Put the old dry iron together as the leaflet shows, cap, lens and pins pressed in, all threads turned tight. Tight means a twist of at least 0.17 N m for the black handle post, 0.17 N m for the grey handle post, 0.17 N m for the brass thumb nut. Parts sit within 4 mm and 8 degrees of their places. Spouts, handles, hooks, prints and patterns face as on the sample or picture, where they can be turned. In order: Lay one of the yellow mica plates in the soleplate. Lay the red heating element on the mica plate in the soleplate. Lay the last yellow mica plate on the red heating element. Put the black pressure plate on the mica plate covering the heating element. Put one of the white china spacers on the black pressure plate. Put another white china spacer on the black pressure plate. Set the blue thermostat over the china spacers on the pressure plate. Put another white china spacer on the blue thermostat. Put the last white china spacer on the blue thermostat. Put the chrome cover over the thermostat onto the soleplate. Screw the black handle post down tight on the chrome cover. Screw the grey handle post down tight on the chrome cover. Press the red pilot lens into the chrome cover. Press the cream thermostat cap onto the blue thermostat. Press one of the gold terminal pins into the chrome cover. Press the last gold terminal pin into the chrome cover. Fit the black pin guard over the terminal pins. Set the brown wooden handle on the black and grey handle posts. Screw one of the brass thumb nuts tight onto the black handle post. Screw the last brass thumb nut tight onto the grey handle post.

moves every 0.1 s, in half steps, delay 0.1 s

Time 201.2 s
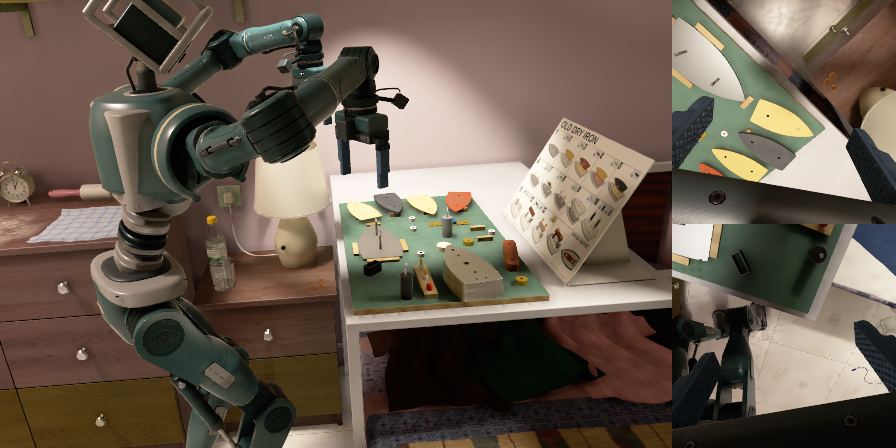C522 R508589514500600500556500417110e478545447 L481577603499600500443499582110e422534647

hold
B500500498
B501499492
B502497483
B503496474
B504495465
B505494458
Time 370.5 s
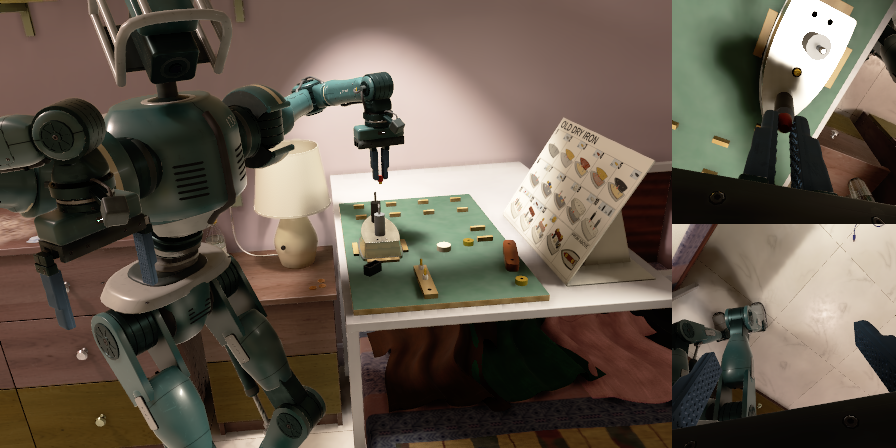C522 R425588404500600500445500417110e351545407 L518611582499600500404499474012e473567640

L488578546501474501500e447498508
L495578523500484500500e477496501
L499568507e494496500
L500550500e507498498
L501534499e506500500
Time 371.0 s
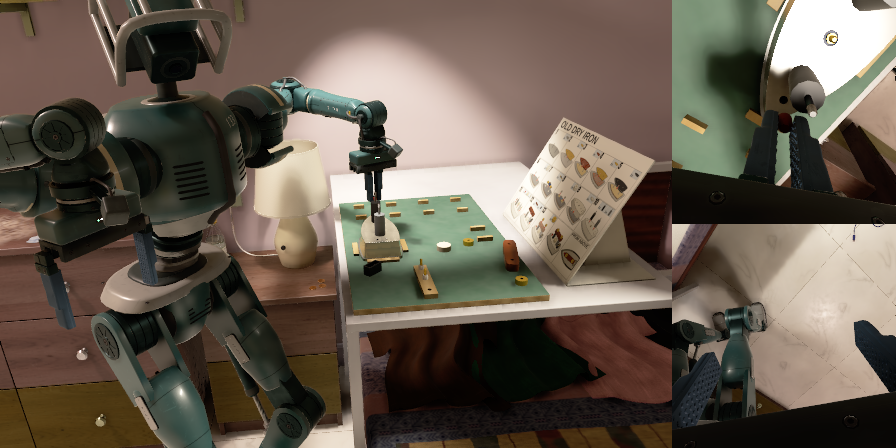C522 R425589404500600500445500417110e351545407 L515630593498600501410499457012e460566643

L501516499
L500506500
hold
hold
L500506500
L500512500
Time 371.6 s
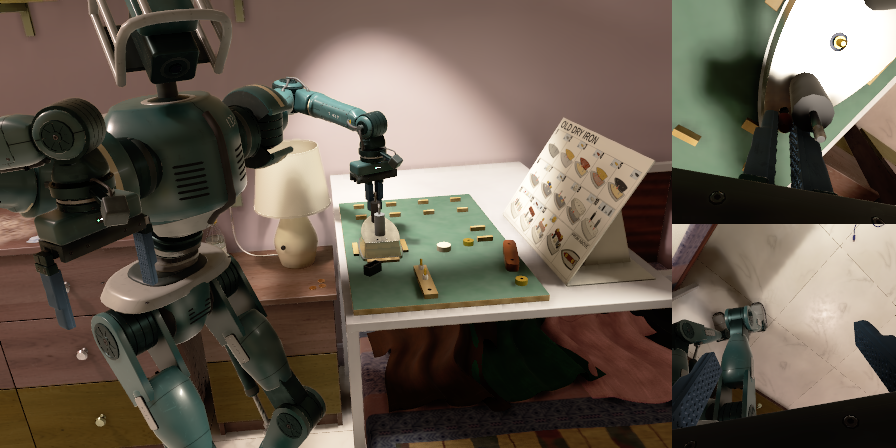C522 R425588404500600500445500417110e351545407 L515634593499600501410499457012e461566642

L500514500
L500516500
L500518500
L500518500
L500520500
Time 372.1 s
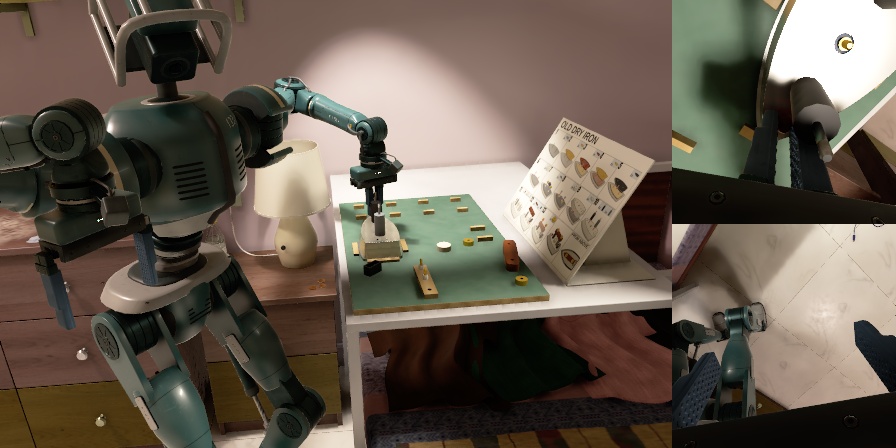C522 R425589404500600500445500417110e351545407 L515638593499600501410499457012e462566642

L500526500
hold
hold
hold
L499514501
L499504501
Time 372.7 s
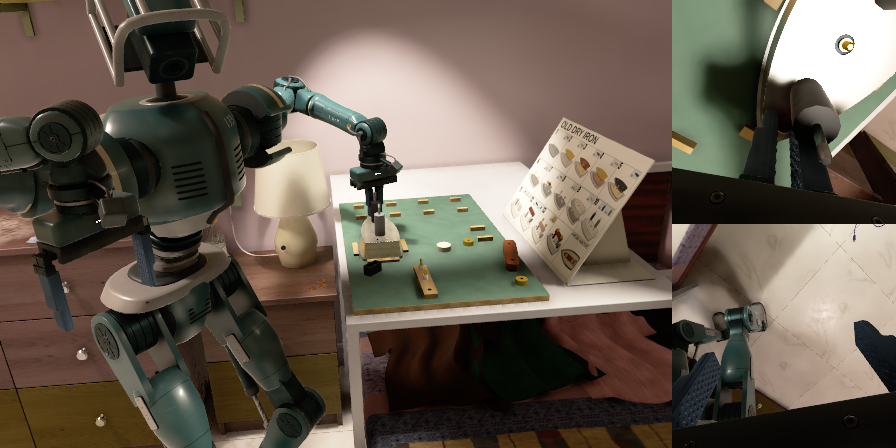C522 R425589404500600500445500417110e351545407 L515638593500600501410500457012e462566642

L499500501
L500496500
hold
hold
hold
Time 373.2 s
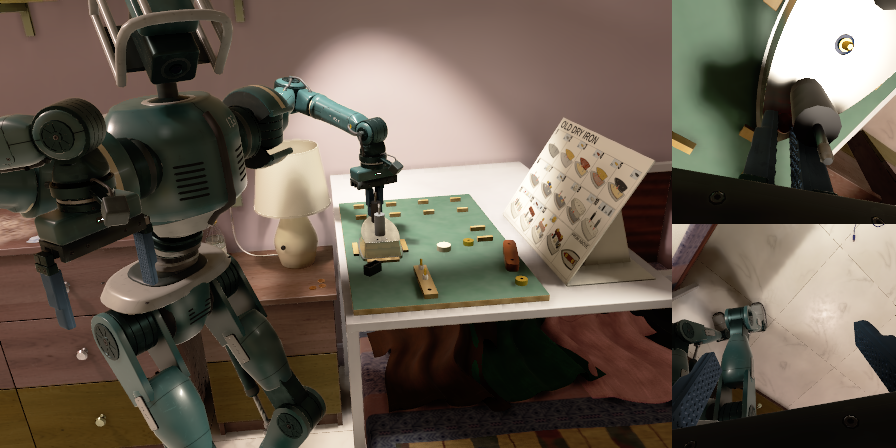C522 R425588404500600500445500417110e351545407 L515638593499600500410499457012e462566642

L500496500501500499510
L499496501501500499509
hold
L500500500
L500498500
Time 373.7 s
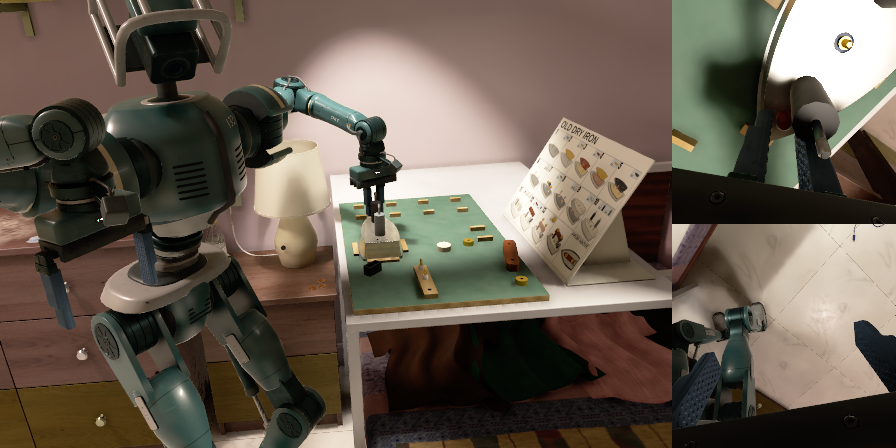C522 R425588404500600500445500417110e351545407 L515637593500600501410500457021e461565642

L500490500e497508500
L499476499
L500454500
L500436500
L503424497e497506500
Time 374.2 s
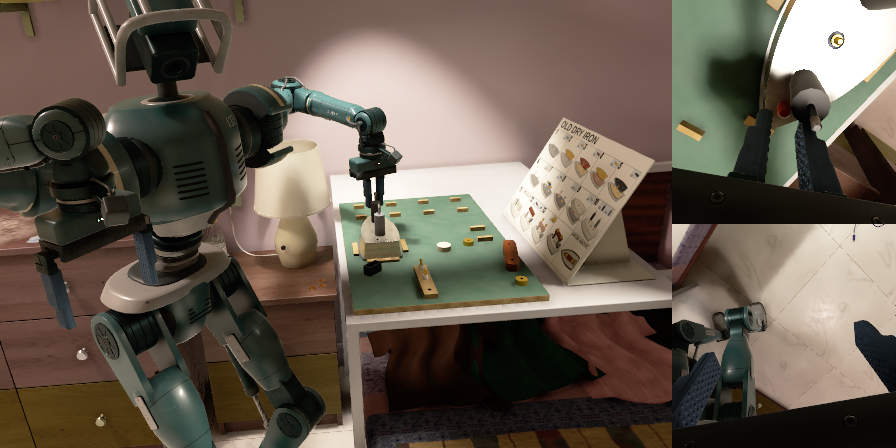C522 R425589404500600500445500417110e351545407 L515630593500600501410500457021e460566643

L511420491e520508496
L534426475e560508491
L558438458500500503526
L574458443
L581478436500500500500
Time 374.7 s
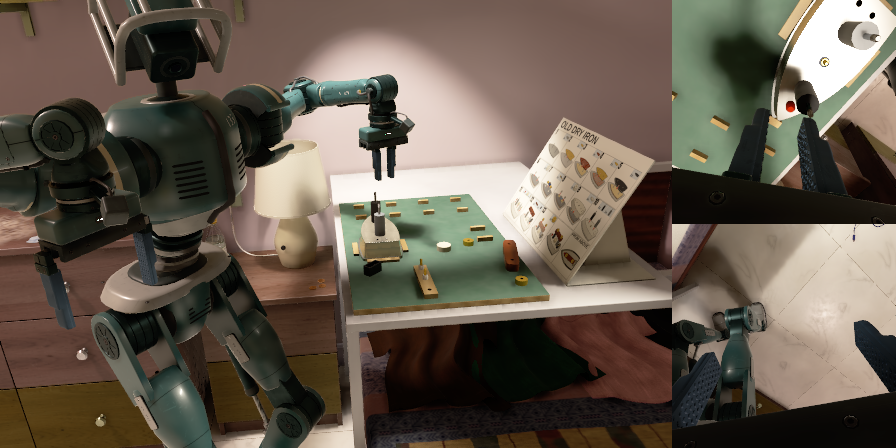C522 R425589404500600500445500417110e351545407 L524611587499600501410499457030e471567641

L584494433
L585508434
L581530439
L573552445
L559572457
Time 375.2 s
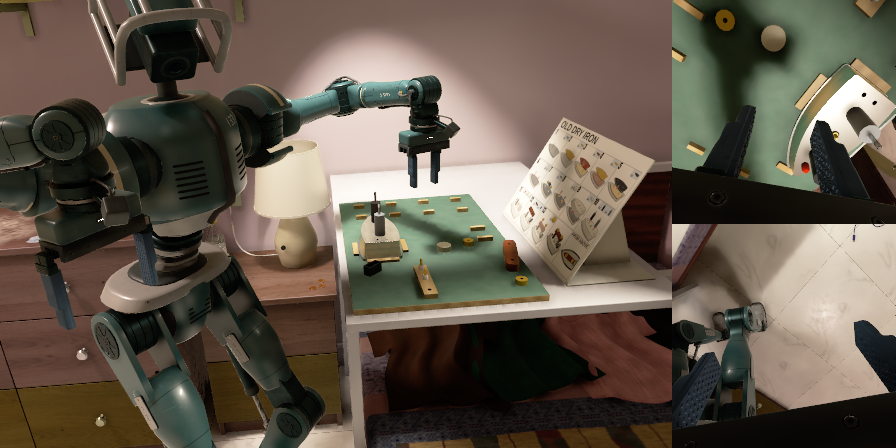C522 R425589404500600500445500417110e351545407 L546614570498600501410499457047e499567628

L544588467
L526592481
L514584491
L507560498
L501538501
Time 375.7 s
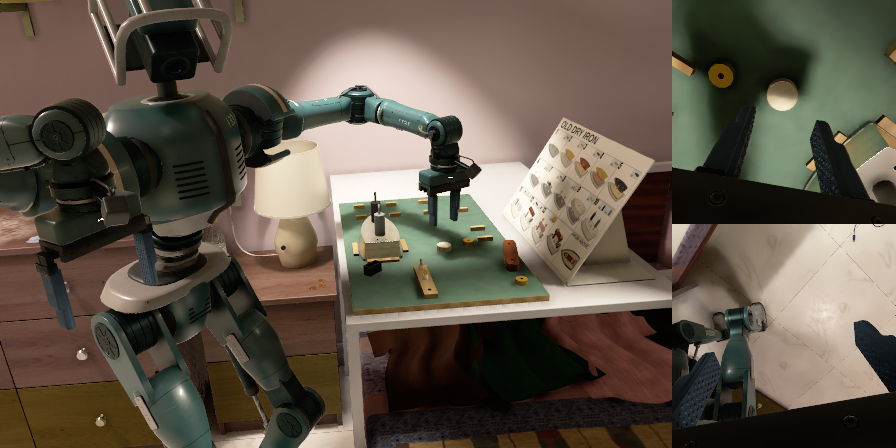C522 R425588404500600500445500417110e351545407 L555635563499600502410499457047e508571620

L500518500
hold
hold
hold
L500506500
L500514500
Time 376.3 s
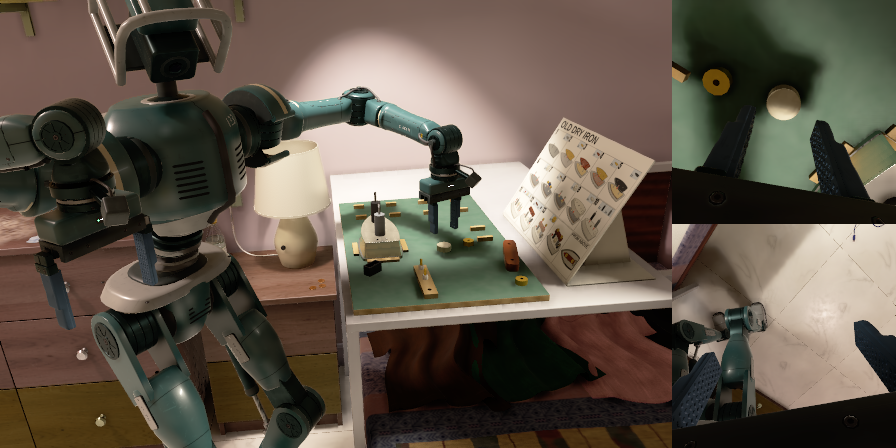C522 R425589404500600500445500417110e351545407 L555639563499600501410500457047e508572620

L500528500
L501538501
L500542503
L500538500500498500500
L500528500
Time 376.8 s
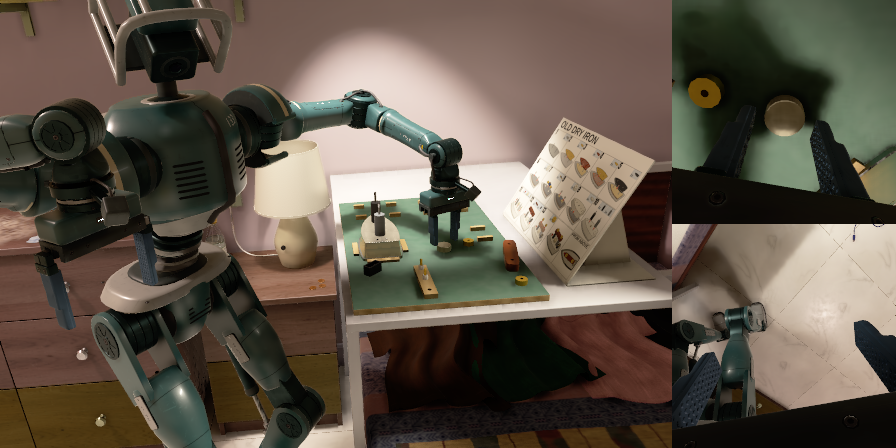C522 R425589404500600500445500417110e351545407 L555647563499600501410500457047e509574619

L500518500
hold
hold
L500500500
hold
L500500500500500500478
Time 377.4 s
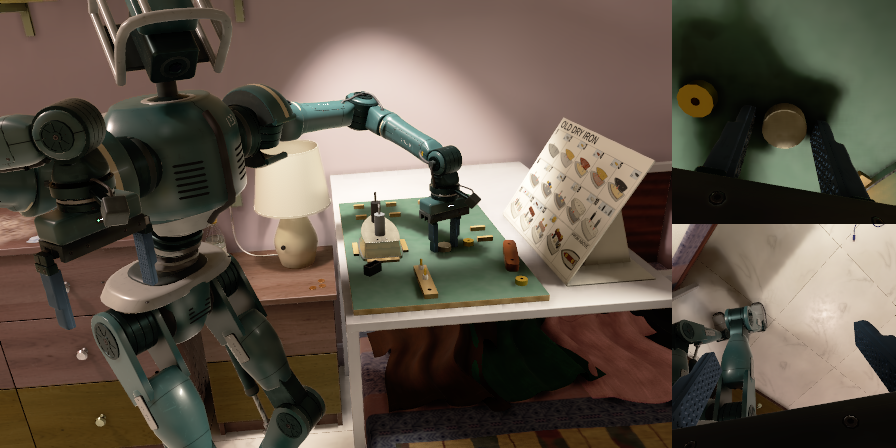C522 R425589404500600500445500417110e351545407 L555651563499600501410500457047e510575618

hold
hold
hold
L500498500
L500488500
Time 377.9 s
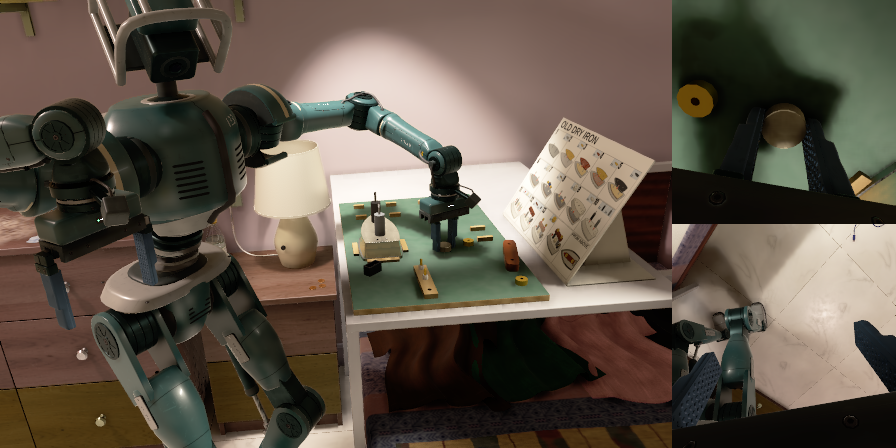C522 R425589404500600500445500417110e351545407 L555651563499600501410500457033e510575618

L500474500
L497450500500500500490
L496428502
L490410505
L480402506
